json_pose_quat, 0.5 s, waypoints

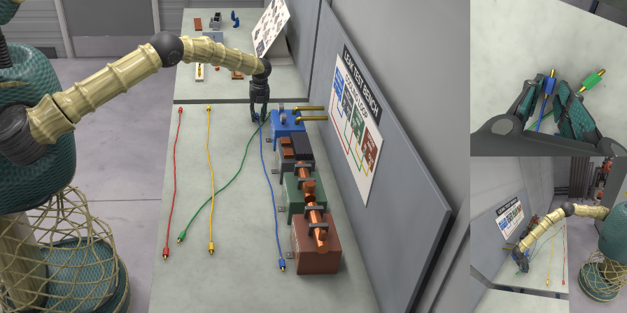R 947 96 870, 1 5 -100, 97 -24 0, 29. Base. Camera 336 -1465 1938, 25 75 -61, 95 -30 1
{"arm": {"position": [0.947, 0.096, 0.870], "rotation": [0.019, -0.787, -0.616, -0.021], "gripper": 0.029}, "base": [0.000, 0.000, 0.000]}

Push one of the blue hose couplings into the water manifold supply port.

{"arm": {"position": [0.943, 0.094, 0.873], "rotation": [0.020, -0.787, -0.616, -0.022], "gripper": 0.000}}
